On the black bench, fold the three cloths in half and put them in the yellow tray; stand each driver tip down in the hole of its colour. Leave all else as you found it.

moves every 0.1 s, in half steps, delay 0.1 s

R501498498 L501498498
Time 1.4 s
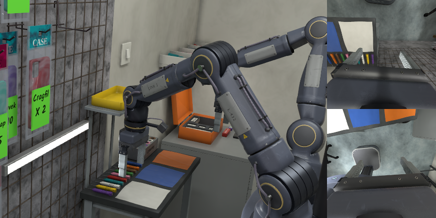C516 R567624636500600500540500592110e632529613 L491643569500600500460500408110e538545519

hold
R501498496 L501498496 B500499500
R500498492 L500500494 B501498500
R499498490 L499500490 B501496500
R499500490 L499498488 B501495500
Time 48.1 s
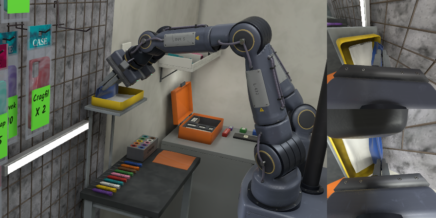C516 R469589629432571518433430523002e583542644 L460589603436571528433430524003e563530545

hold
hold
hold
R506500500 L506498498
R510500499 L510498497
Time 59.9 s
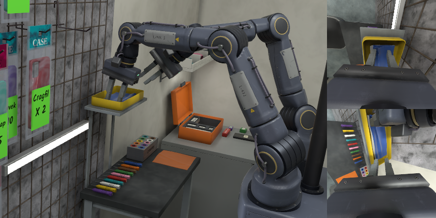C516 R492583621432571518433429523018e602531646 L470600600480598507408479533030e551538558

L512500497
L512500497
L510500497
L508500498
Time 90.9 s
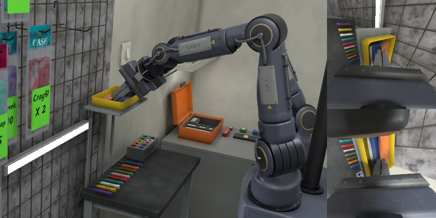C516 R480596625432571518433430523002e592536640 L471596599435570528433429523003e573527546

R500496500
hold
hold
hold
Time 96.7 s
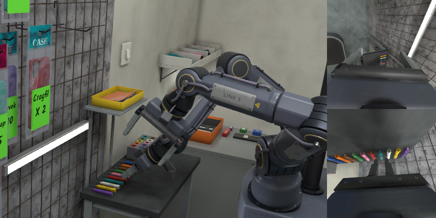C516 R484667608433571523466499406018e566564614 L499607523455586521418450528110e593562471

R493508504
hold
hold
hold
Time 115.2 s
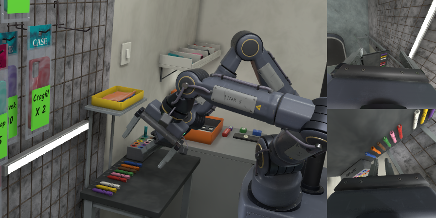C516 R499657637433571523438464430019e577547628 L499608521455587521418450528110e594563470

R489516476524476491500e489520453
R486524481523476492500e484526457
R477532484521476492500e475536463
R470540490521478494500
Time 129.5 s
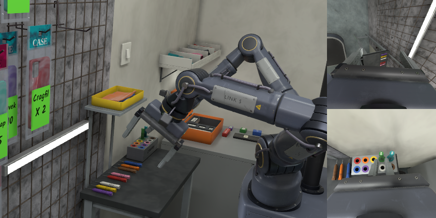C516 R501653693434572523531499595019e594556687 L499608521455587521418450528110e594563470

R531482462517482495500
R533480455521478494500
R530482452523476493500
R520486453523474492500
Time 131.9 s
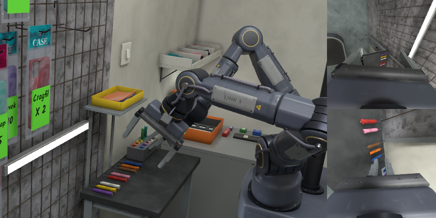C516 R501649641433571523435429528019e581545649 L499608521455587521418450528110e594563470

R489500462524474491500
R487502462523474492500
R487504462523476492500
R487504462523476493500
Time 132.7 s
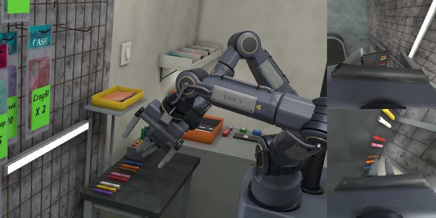C516 R495651623434571523425439474019e576548633 L499608521455587521418450528110e594563470

R487508462523474492500
R487510462523474492500
R487510462523476492500
R485512463523476493500
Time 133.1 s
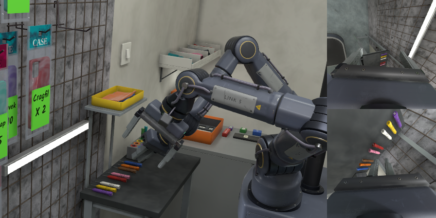C516 R492654614434571523429450449019e573551626 L499608521455587521418450528110e594563470

R485514463523474493500
R488514466523476492500
R488514466523476492500
R486516466523474492500
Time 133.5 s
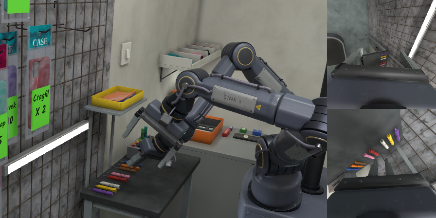C516 R488657606433571523438465429019e570556620 L499608521455587521418450528110e594563470

R486520471523476492500
R478528475523476493500
R471536479521478494500
R468540484517480493500
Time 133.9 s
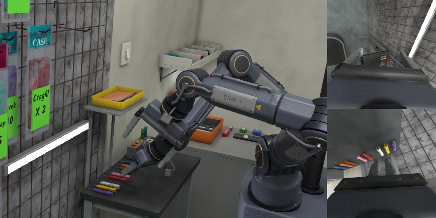C516 R485661600434571523449481416019e566562615 L499608521455587521418450528110e594563470

R470538490513484494500
R477528494510488497500
R486518496508492498500
R495506497
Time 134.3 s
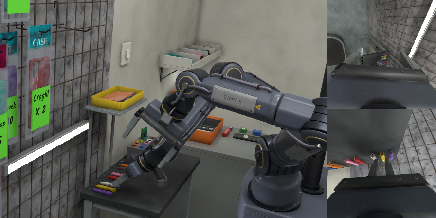C516 R477671596434571523462495408019e562572613 L499608521455587521418450528110e594563470

R500500500501498502500
hold
hold
R500500500502498499500
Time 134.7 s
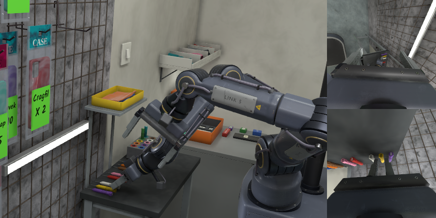C516 R476672596433571523464496407019e561573612 L499608521455587521418450528110e594563470

R498502501
R495506504503496497500
R491508505503494497500
R490512507502496499500
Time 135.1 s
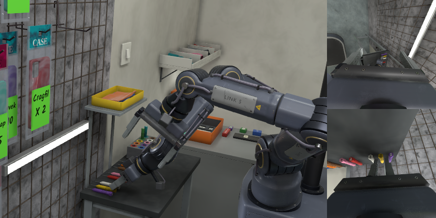C516 R476672596433571523466499406019e560574613 L499608521455587521418450528110e594563470

R491512507
R491508505
R495506504
hold
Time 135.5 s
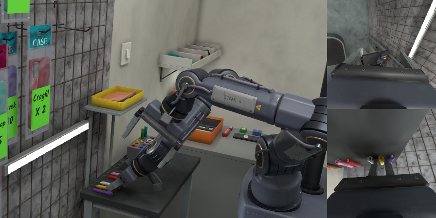C516 R473675597433571523467500405019e559578613 L499608521455587521418450528110e594563470

hold
hold
R502498499500500500497
hold
hold
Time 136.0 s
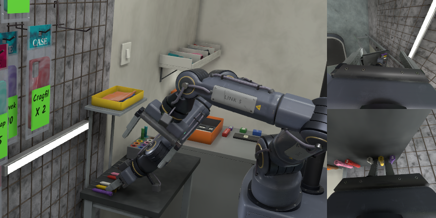C516 R473676597433571523468500405019e559578613 L499608521455587521418450528110e594563470

hold
R502498501500500500497
hold
R502498501500500500497
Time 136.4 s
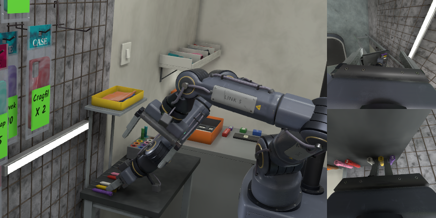C516 R473676597434571523468500405013e559578613 L499608521455587521418450528110e594563470

hold
R502498501500500500497
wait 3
R504488499
R506480498
R508478498
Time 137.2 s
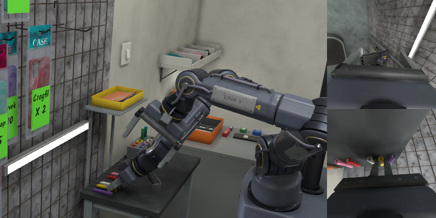C516 R473674597434571523467500405013e559578613 L499608521455587521418450528110e594563470

R508480500
R506478500
R506480500
R506486498
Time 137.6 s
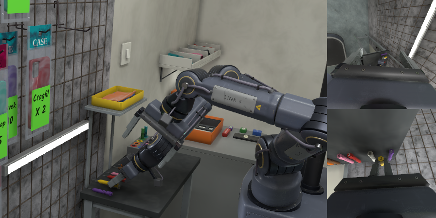C516 R474670597434571523468500405013e560574614 L499608521455587521418450528110e594563470

hold
R502498501
hold
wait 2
R506494507497506503500
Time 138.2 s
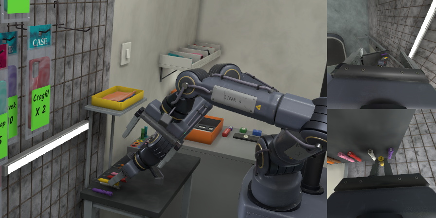C516 R474669596434571523468500405013e561573614 L499608521455587521418450528110e594563470

R512488511491510505500
R519482517487514506500
R523478523483518507500
R527476528479522508500
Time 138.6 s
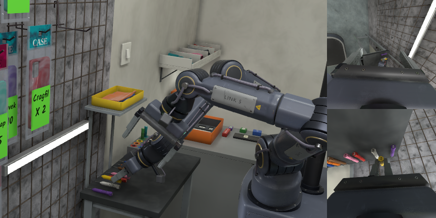C516 R477667599433571523460492409013e562570615 L499608521455587521418450528110e594563470

R528474532477524508500
R530474531476526509500
R527474530477526508500
R526476532477526507500
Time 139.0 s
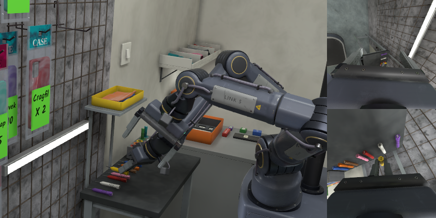C516 R482661606433571523445474421013e566562618 L499608521455587521418450528110e594563470

R526478532475526507500
R524480533477524508500
R522480535477524508500
R520480536477526508500
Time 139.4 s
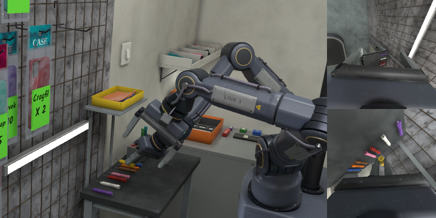C516 R487657612434571523435460436013e570555622 L499608521455587521418450528110e594563470

R520482536477526508500
R520484534477524508500
R520484536476526509500
R521482538476526509500
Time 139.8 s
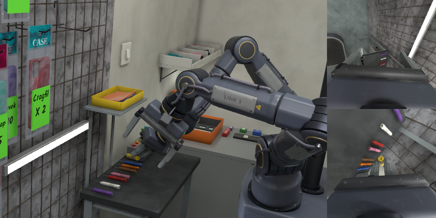C516 R491653620434571523427444461013e573551628 L499608521455587521418450528110e594563470

R520484536477524508500
R519484536477524508500
R519484536477526508500
R520486536477526508500
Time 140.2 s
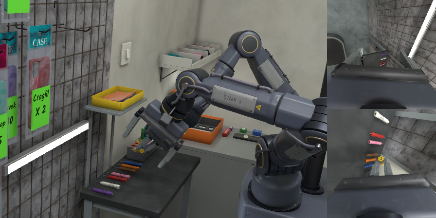C516 R495650628433571523426435486013e577547635 L499608521455587521418450528110e594563470

R520486536476526509500
R519488536477524508500
R517488537477524508500
R516488535477526508500
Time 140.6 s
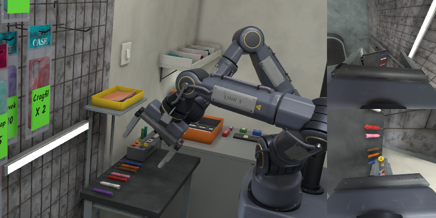C516 R498647636434571523430430513013e581544642 L499608521455587521418450528110e594563470

R518488534476526509500
R516490535476524509500
R515492537477524508500
R515494537477526508500
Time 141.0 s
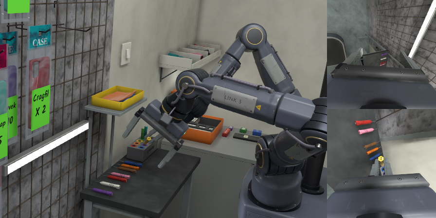C516 R501645644434571523439431538013e584542649 L499608521455587521418450528110e594563470

R514492535477526508500
R512492536476524509500
R508494535476524509500
R504494536477526508500
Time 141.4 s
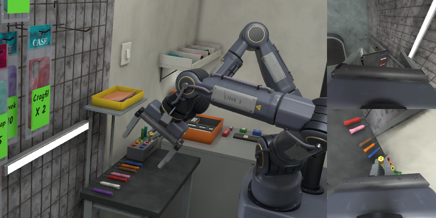C516 R504644652433571523453436561013e588541656 L499608521455587521418450528110e594563470

R500494537477526508500
R498494538476524509500
R497494540476524509500
R495494541477526508500
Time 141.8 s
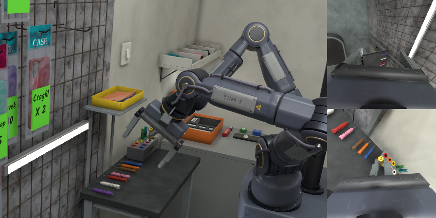C516 R503643660434571523470447579013e590542663 L499608521455587521418450528110e594563470

R494494539477526508500
R492494540477524508500
R491496540478524510500
R491496540478524510500
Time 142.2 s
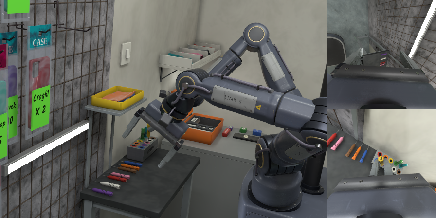C516 R501642667434571523487459590013e592543668 L499608521455587521418450528110e594563470

R491498540476526509500
R489496541476526509500
R489498541477524508500
R489502541477524508500
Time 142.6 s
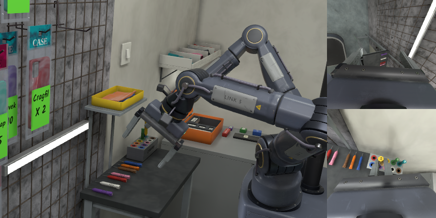C516 R498642676433571523508475597013e593545672 L499608521455587521418450528110e594563470

R487506541477524507500
R487510535479522506500
R488510530483518505500
R490508524487514504500
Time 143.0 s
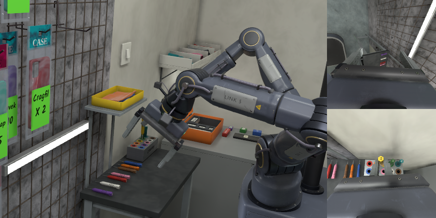C516 R494644685434572523527494596013e591549676 L499608521455587521418450528110e594563470

R494504516492508502500
R498500507496504501500
hold
hold
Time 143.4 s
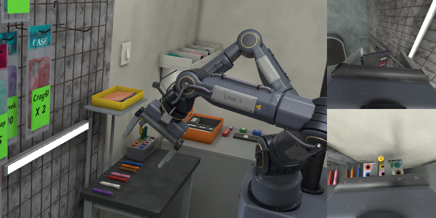C516 R493645688435572522533500595013e590551677 L499608521455587521418450528110e594563470

hold
R502504501501500502500
R504508501
R504510501
R502510499
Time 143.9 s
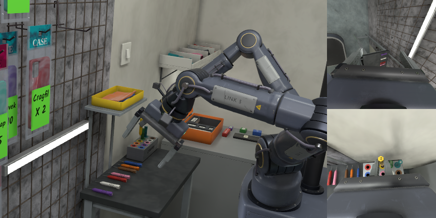C516 R493646688434572523533500595013e590551677 L499608521455587521418450528110e594563470

R502510501e493506498
R502510501
R502510499
R502510499
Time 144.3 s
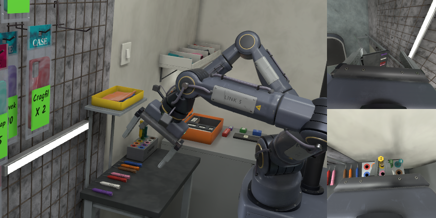C516 R493648688434572523533500595013e589552677 L499608521455587521418450528110e594563470

R502510501
R502510501
R502510499
R502510499
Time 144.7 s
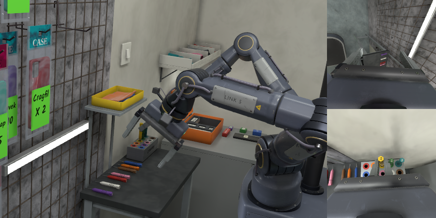C516 R493651688434572523533500594013e588554679 L499608521455587521418450528110e594563470

R502508499
R502510501
R502510501
R502510501
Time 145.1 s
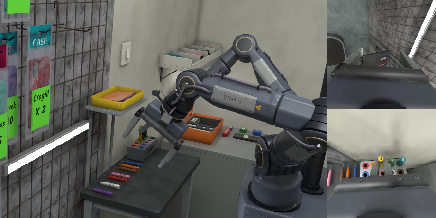C516 R493653688434572523533500595013e587556680 L499608521455587521418450528110e594563470

R502510499
R502510499
R502510501
R502510501
